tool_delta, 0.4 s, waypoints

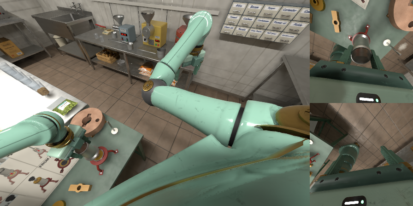R 162 333 445, 0 100 0, 90 0 44, 110. L -311 476 120, 1 100 -1, 18 1 98, 51. Base. Camera 682, 0 79 62, 100 0 0

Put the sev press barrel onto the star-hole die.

R499499500 L486502506499500503494 B500500500
